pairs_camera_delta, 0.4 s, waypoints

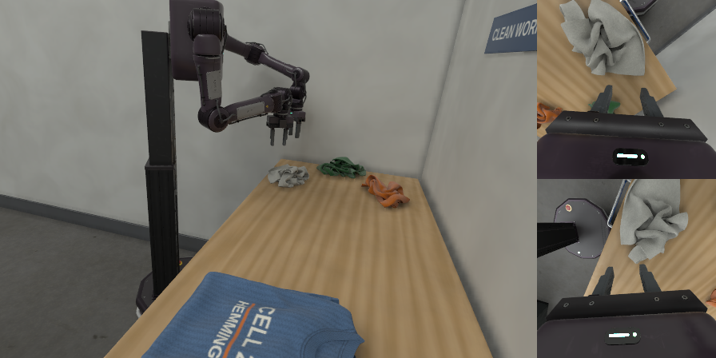R 44 -163 1474, -6 93 36, 96 -5 29, 46. L 128 -226 1649, -6 93 36, -48 -34 81, 50. Base. Camera 1372, 7 -93 -36

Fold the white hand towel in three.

R: position x=-7 y=+86 z=+34 | L: position x=-6 y=+86 z=+34 | base forward=+0 left=+0 turn_left=+0.0
